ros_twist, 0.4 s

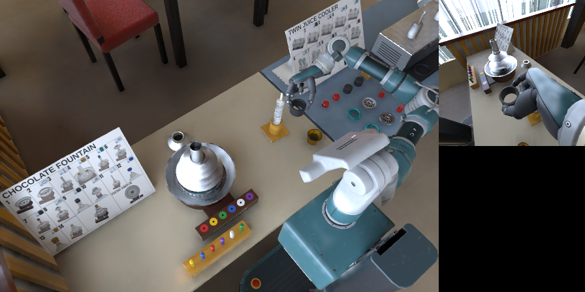R 421 -254 278, -50 49 -71, 71 70 -1, 30, tips 15 16 124, 15 75 125, 7 45 63, -11 43 56, -22 42 51. Base. Camera -21 362 1222, 43 -28 -86, -59 -81 -3

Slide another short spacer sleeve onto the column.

twist: {linear: {x: -0.027, y: 0.206, z: 0.115}, angular: {x: 0.00, y: 0.00, z: 0.00}}
gripper: {position: 0.014}
thumb: {thumb_x: 0.000, thumb_y: 0.000, thumb_z: 0.000}
index: {index_x: 0.000, index_y: 0.000, index_z: 0.000}
middle: {middle_x: 0.000, middle_y: 0.000, middle_z: 0.000}
ring: {ring_x: 0.000, ring_y: 0.000, ring_z: 0.000}
little: {little_x: 0.000, little_y: 0.000, little_z: 0.000}
cmd_vel: {linear: {x: 0.000, y: 0.000}, angular: {z: 0.000}}
